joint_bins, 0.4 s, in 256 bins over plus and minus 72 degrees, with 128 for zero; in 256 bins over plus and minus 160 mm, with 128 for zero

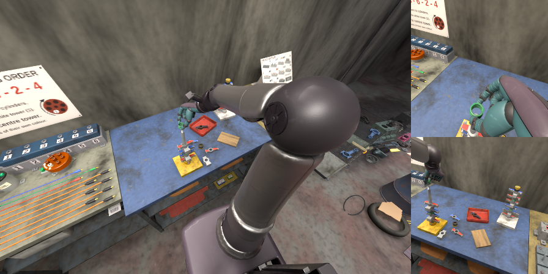R joints 43 11 36 108 47 44 -42, 506 69 1182, -11 48 -87, 97 23 0, 11, tips 15 29 124, 16 65 125, 6 45 62, -10 43 56, -22 42 51. Torso joints 755. Base. Head -19 48. Camera 16 127 1638, 63 -22 -75, -33 -94 0

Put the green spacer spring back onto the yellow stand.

128 131 128 131 130 124 123 0 129 128 128 128 128 128 128 128 128 128 128 128 128 128 128 128 128 128 128 128 128
